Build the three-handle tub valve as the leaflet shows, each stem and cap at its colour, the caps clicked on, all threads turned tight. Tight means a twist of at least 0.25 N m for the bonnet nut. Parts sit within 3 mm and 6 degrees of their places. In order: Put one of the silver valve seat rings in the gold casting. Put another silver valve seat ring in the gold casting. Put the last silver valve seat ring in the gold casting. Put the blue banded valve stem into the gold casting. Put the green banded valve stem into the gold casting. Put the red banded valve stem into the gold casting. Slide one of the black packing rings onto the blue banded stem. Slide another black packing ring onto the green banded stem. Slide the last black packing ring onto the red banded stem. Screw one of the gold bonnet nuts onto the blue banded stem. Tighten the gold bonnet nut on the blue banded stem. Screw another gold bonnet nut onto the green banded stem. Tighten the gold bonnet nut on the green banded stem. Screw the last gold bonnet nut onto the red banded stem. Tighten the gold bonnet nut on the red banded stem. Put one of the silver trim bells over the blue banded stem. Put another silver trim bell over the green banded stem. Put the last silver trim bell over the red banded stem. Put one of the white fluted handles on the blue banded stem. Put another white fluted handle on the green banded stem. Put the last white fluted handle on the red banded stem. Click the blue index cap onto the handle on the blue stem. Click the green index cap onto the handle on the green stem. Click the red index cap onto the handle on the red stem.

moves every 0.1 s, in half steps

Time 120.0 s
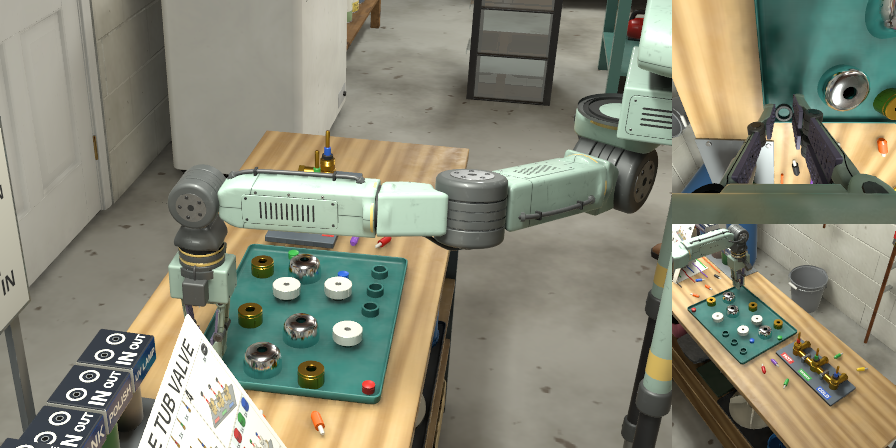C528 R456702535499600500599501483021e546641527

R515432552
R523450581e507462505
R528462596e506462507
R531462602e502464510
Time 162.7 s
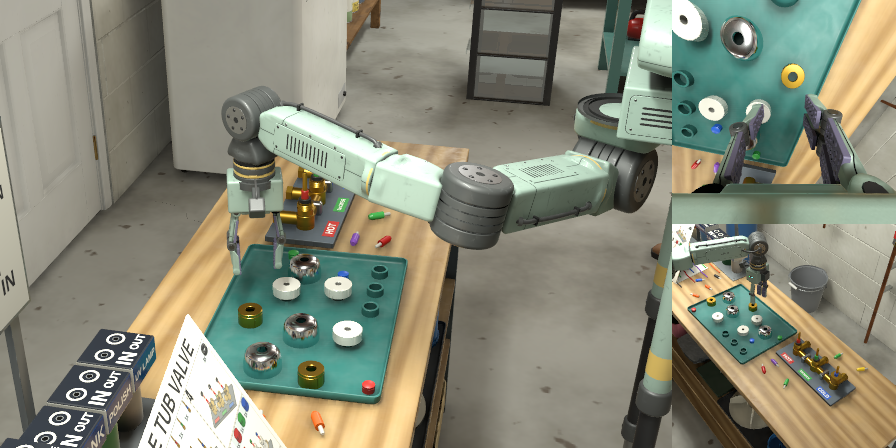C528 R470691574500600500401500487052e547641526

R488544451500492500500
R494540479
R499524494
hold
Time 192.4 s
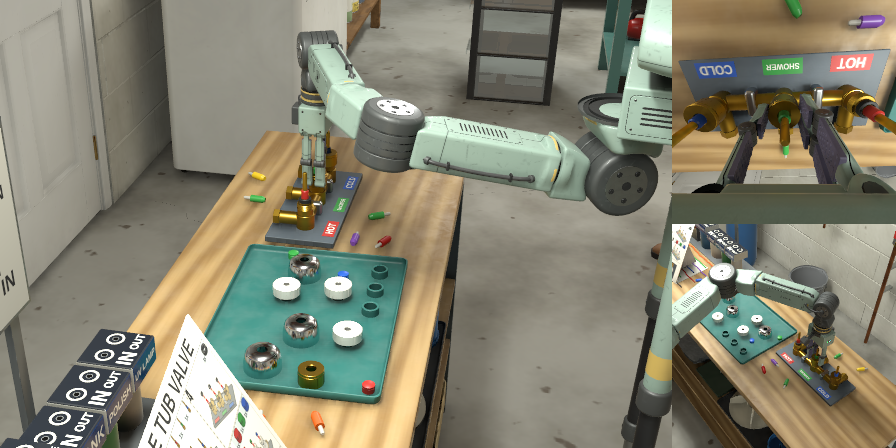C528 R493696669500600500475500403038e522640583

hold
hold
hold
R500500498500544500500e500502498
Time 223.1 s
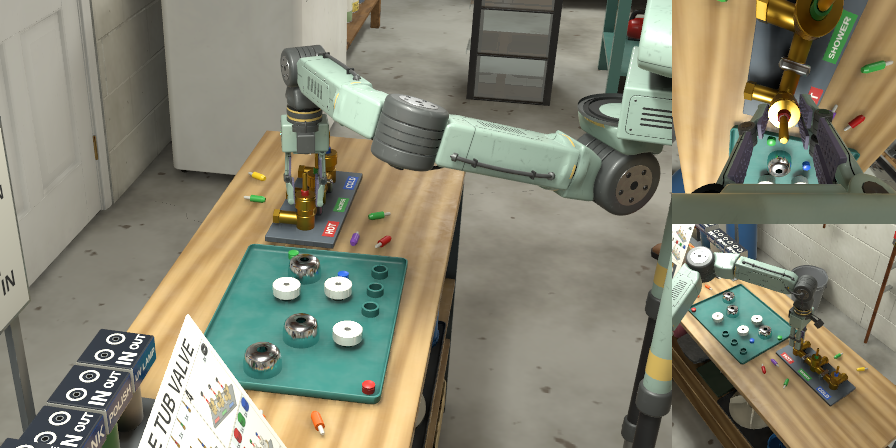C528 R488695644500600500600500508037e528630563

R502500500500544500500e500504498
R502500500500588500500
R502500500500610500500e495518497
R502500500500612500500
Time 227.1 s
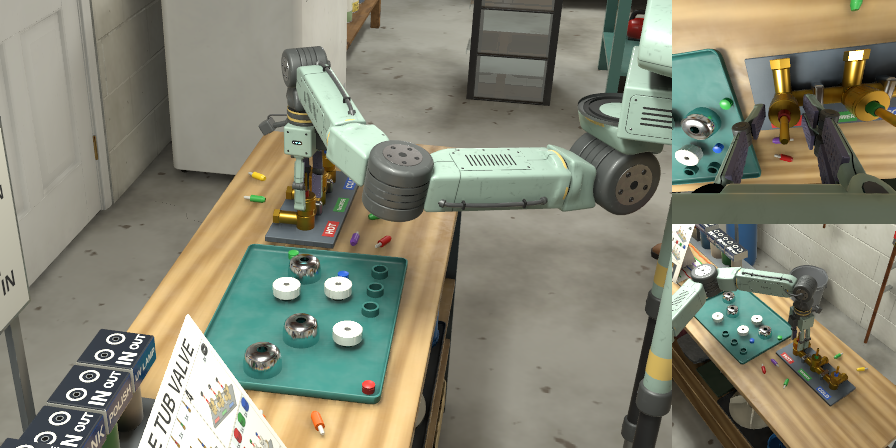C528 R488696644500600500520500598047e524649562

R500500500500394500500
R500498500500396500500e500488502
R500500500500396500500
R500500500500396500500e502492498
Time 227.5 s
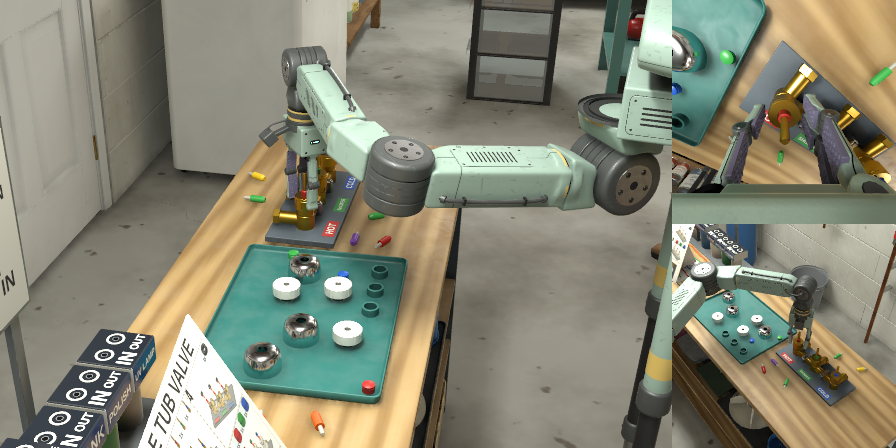C528 R488695644500600500448500585047e524647562

R500502500500394500500
R500500500500394500500e500488502
R500500500500394500500
R500500500500398500500e502488500
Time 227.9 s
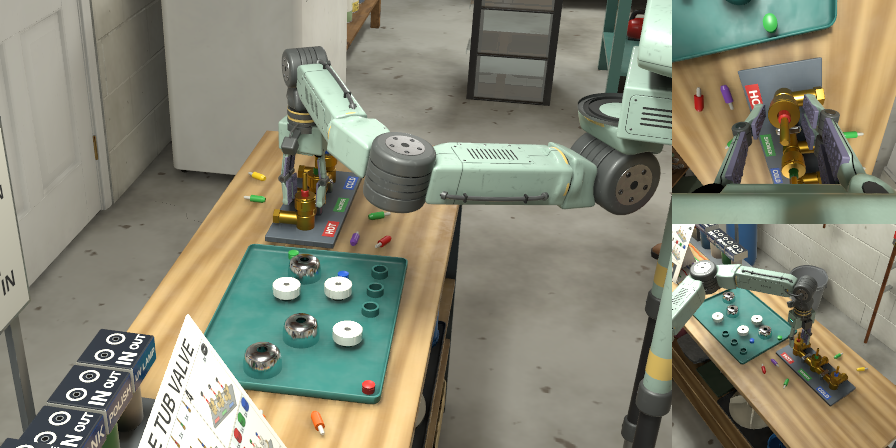C528 R488695644500600500403500525047e525646562

R500500500500396500500
R500500500500396500500e502488500
R500500500500396500500
R500500500500394500500e502486500
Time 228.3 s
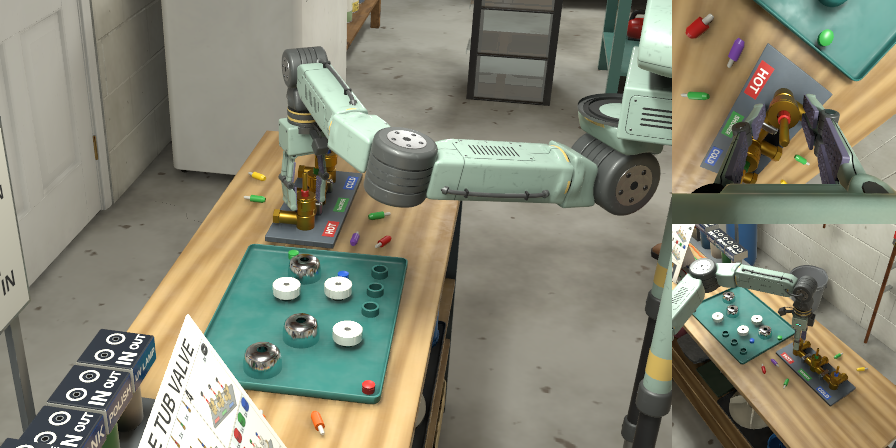C528 R488696644500600500408500460047e525643562

R500500500500396500500
R500500500500394500500e504486497
R500502500500396500500
R500500500500396500500e504484499
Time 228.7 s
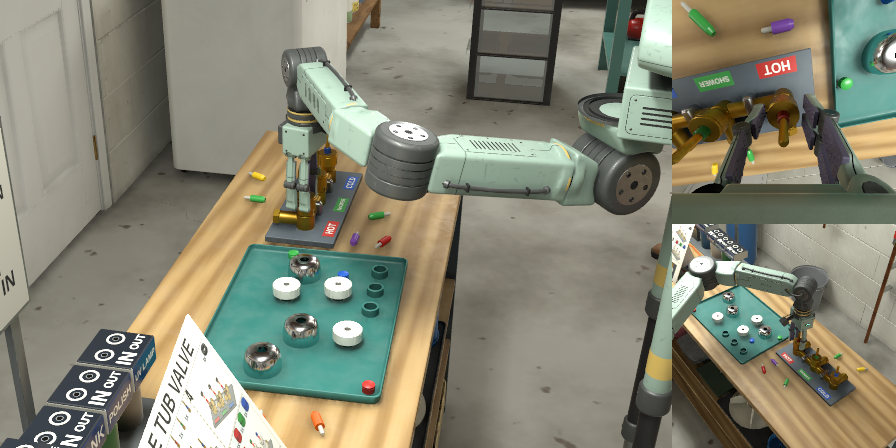C528 R488696644500600499470499405047e525641562

R500498500500398500500
R500498500500416500500
R500500500502436500500e502490500
R500502500500464500500
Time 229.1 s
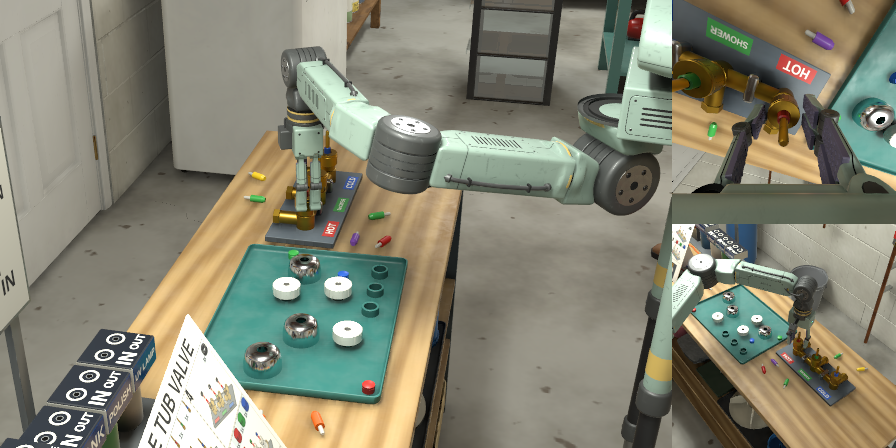C528 R488696644500600500525500403047e526638562

R500500500500486500500
hold
R500500500500500500460
R500500500500500500460
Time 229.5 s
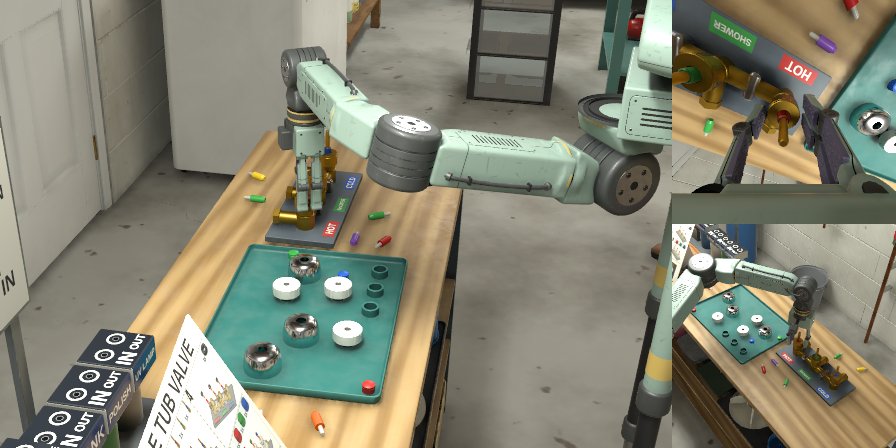C528 R488696644500600500527500404045e526638562

R500500500500500500460
R500500500500500500460
R502500498500502500490
R500500498500502500490
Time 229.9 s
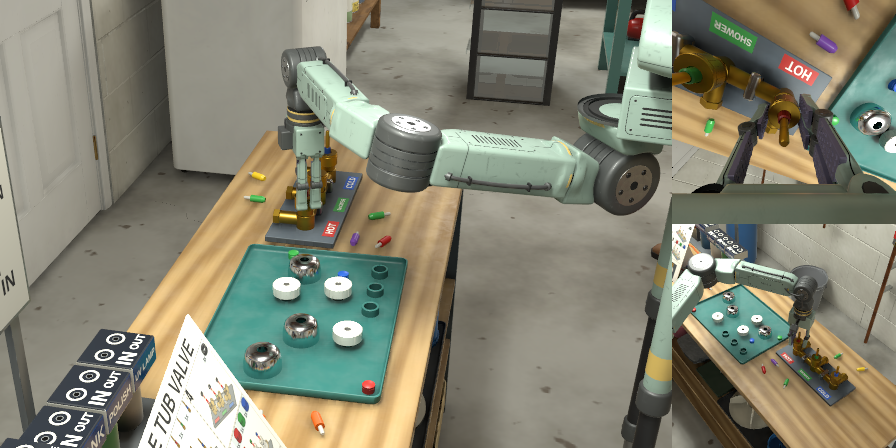C528 R488696644500600500527500404037e526638562

R500500498500500500490
hold
hold
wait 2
R500500498500544500500
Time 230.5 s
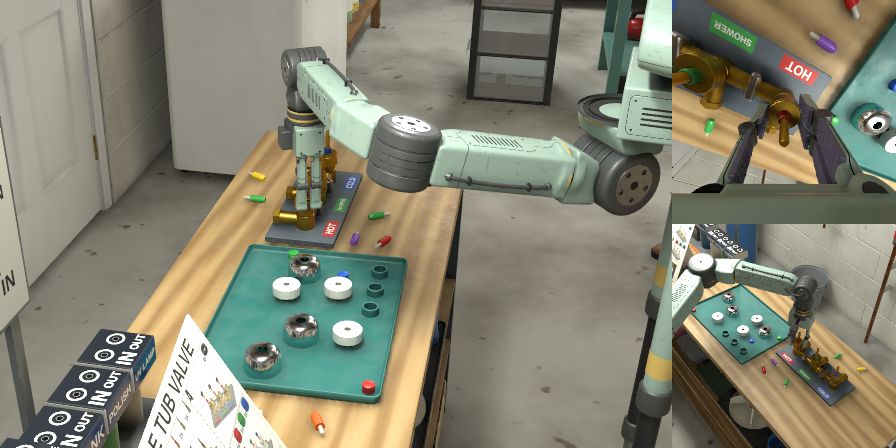C528 R488696644500600500524500403037e526638562

R500500498500588500500e498512498
R500500498500608500500
R500500498500612500500e498512498
R500500498500614500500
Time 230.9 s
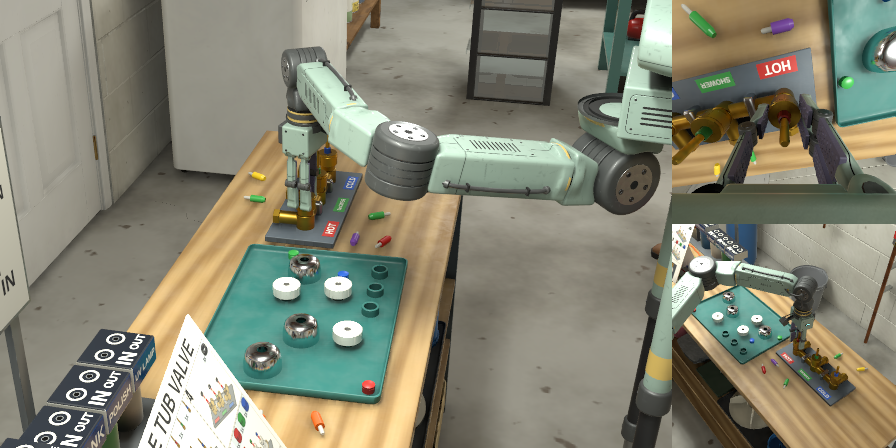C528 R488696644500600500450500414037e525641562

R500500498500612500500e498510500
R500500500500612500500
R500500500500610500500e498512500
R500500500500612500500
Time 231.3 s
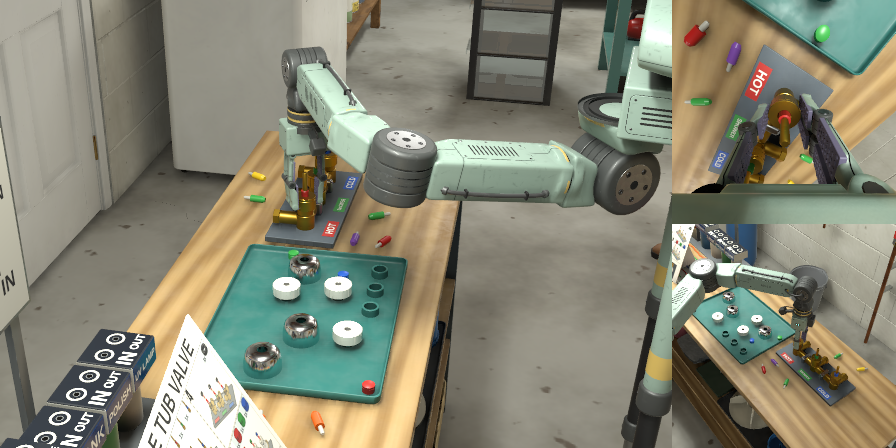C528 R488696644500600500406500467037e525644562

R500500498500610500500e500508498
R500500500500610500500
R500500500500606500500
R500500500500590500500e500510498
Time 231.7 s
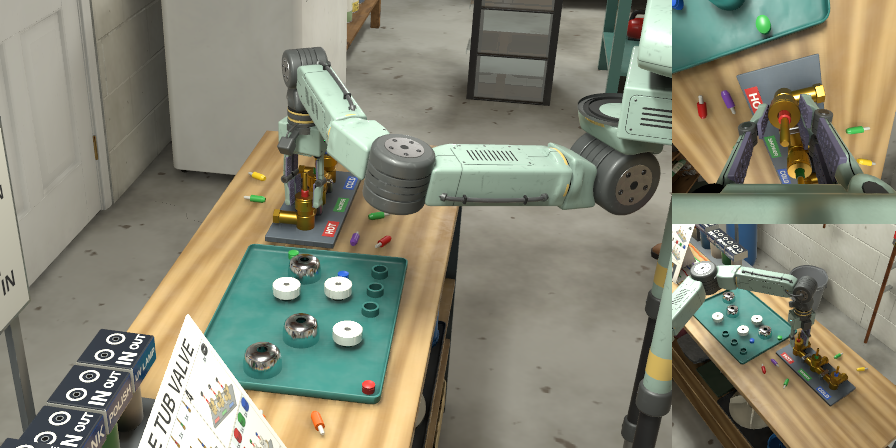C528 R488696644500600500414500551037e525646562

R500500500500574500500
R500500500500556500500
R500500500500546500500e500500500
R500500500500542500500
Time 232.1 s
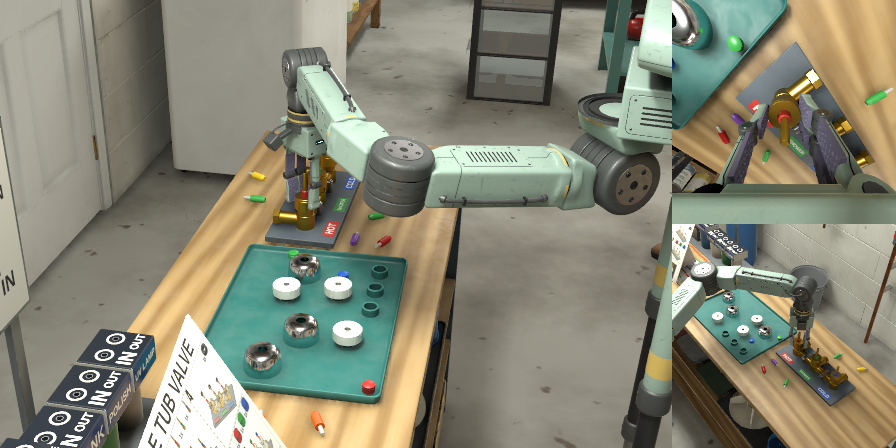C528 R488696644500600500441500580037e524647562

R500500500500542500500
R500500500500540500500
R500500500500542500500
R500500500500542500500e500498500
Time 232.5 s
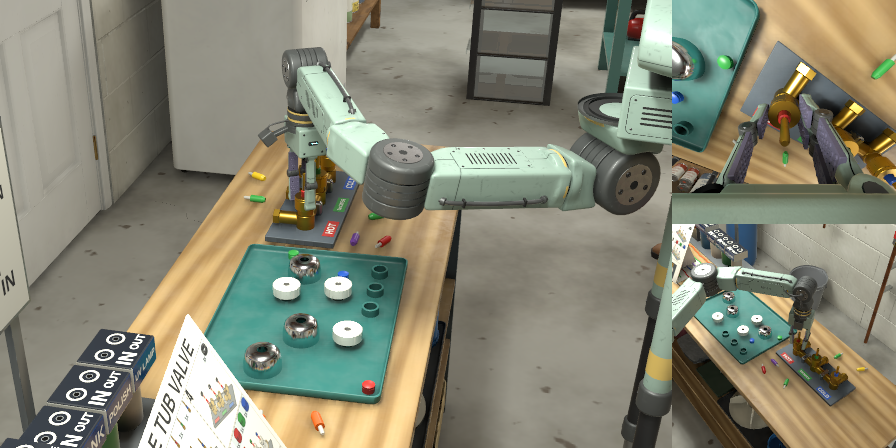C528 R488696644500600500466500594037e524648562

R500500500500542500500
R502500500500542500500
R502500500500542500500
R502500500500544498500
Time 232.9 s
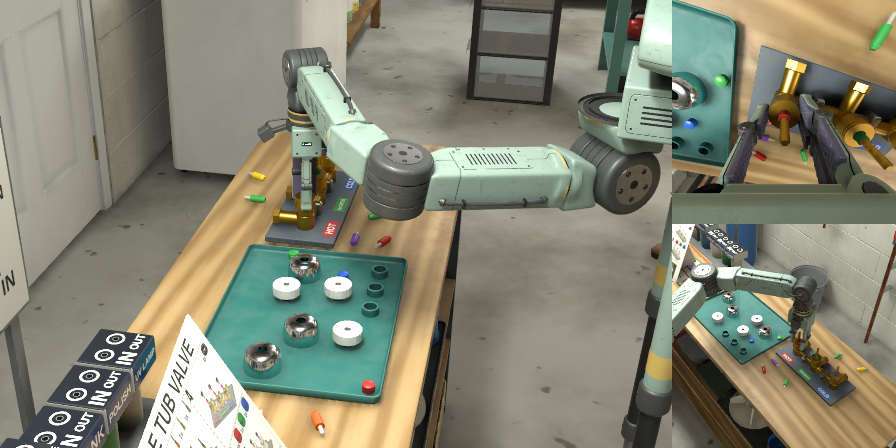C528 R488696644500600500491500600038e524649562

R500500500500542498500e499498504
R500500500500528500500
hold
hold
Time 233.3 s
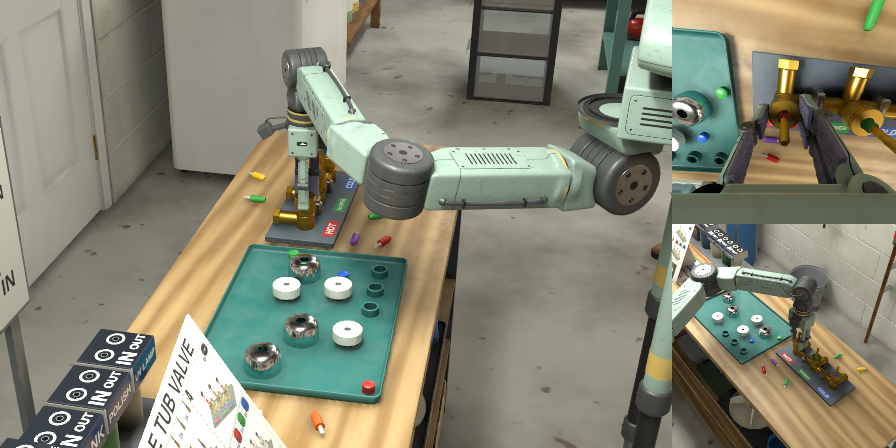C528 R488696644500600500510500600037e524648562

R500500500500502500510
hold
hold
hold
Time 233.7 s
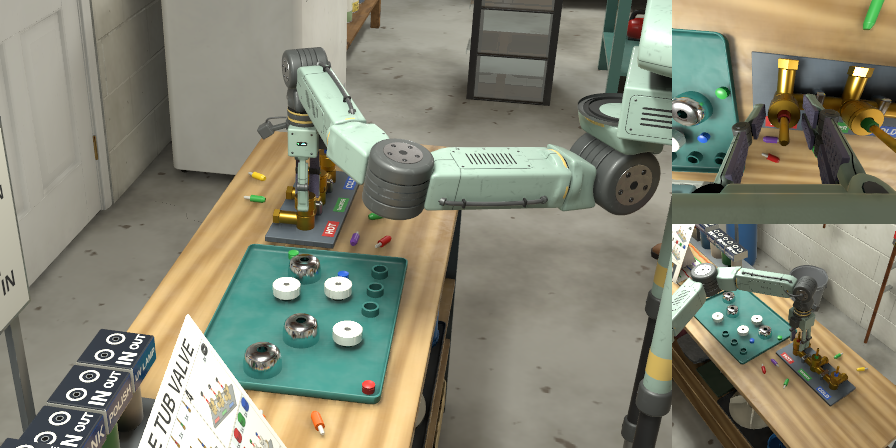C528 R488696644500600500511500599048e524648562

hold
hold
R500476500500500500519
R500450500
R500420500e507442505
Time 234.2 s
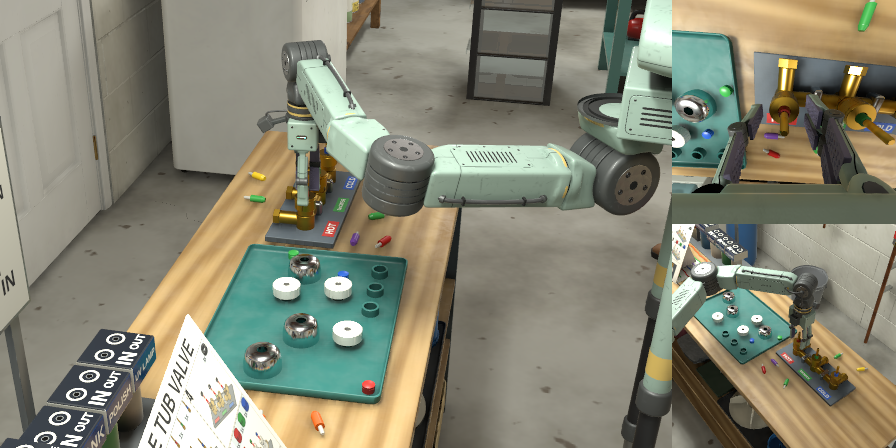C528 R488691644500600500511500599058e524646563

R502408498e512420508
R501412484500502500500e516432497
R501434465500504500500
R501464433500508500500
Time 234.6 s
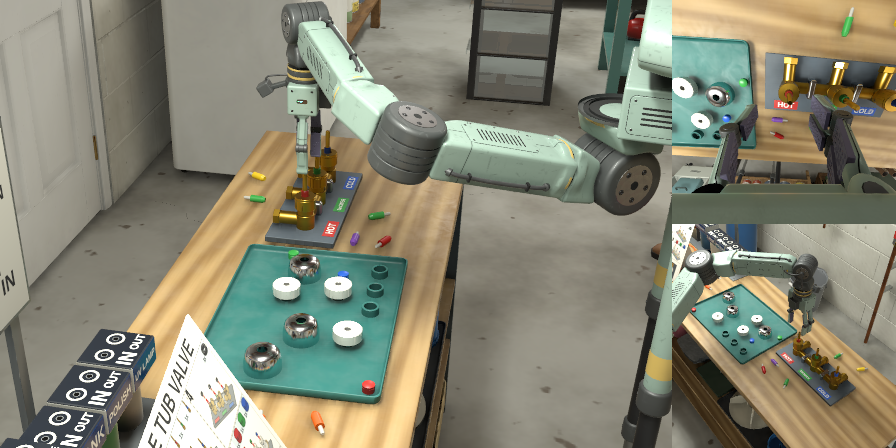C528 R488674641500600500512500599067e527634562

R503488405500510498500e534484424
R502502389500510498500e547478411
R502506387500512500500e550490412
R502512389500512500500e546510417
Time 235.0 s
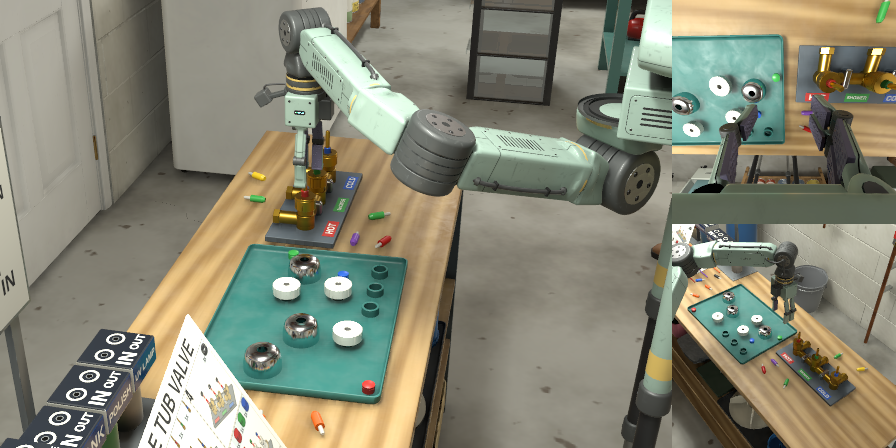C528 R489673622500600500519500598066e536631544

R502518400500512498500e541520429
R502542428498510498500e527532450
R502568459498510500500e516538466
R501584485500508500500e504542481
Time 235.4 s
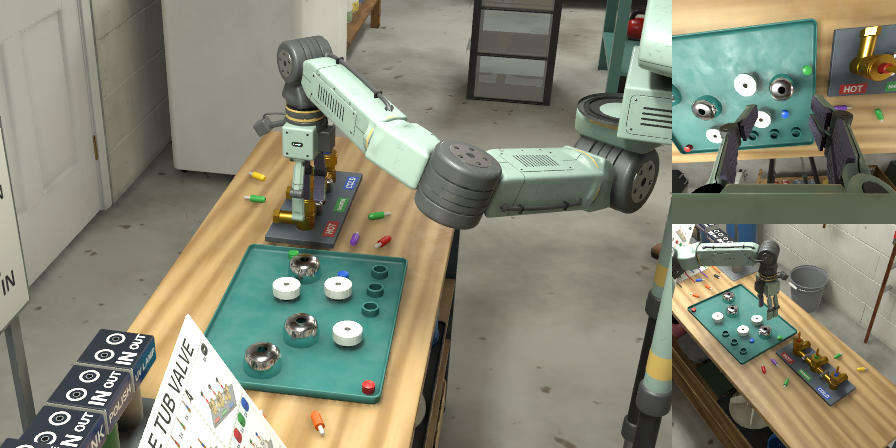C528 R489681604500600500528500596066e542637532

R499584496500508500500e500542488
R500570500e497536495
R500550500e499524496
R500524500
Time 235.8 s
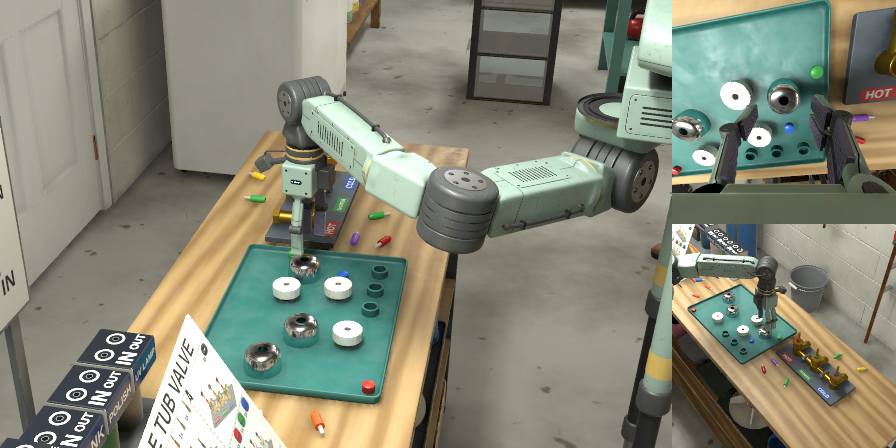C528 R489695603500600500531500595067e542645531

R500506500500500500500
hold
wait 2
R500516500
R500532502
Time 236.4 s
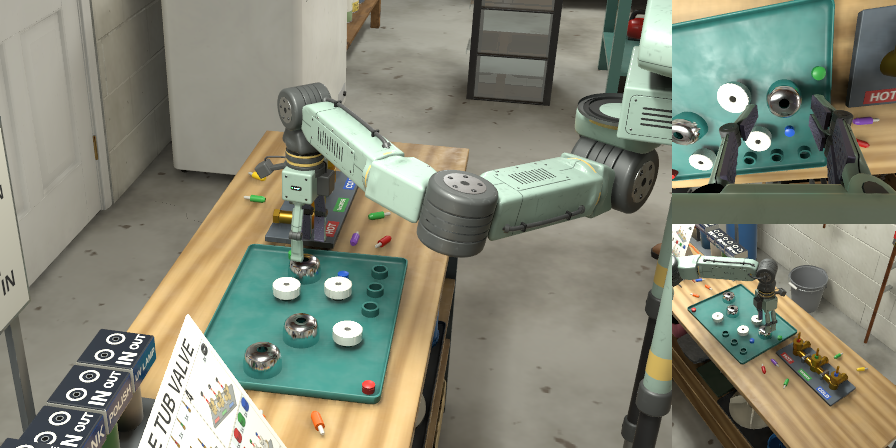C528 R489699603500600500531500595066e542646530

R500546500
R498544500
R500538500
R500528500
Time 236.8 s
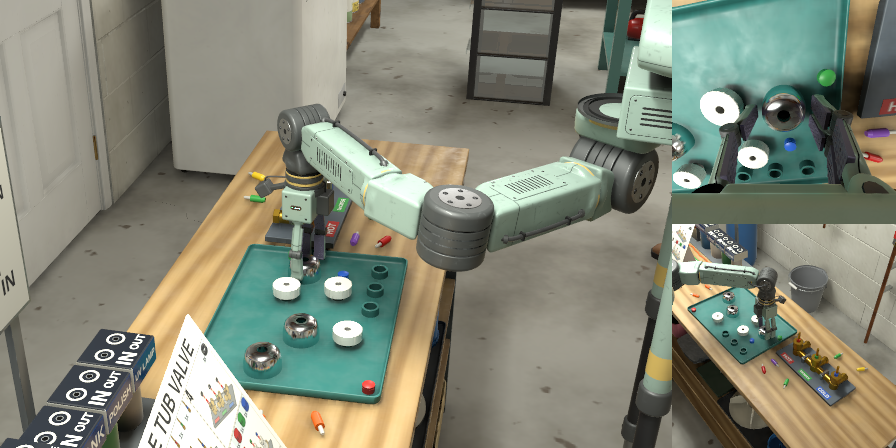C528 R489708603500600500531500595067e542651530

R500514500e500500500
R500504500
hold
R500500500500500500481
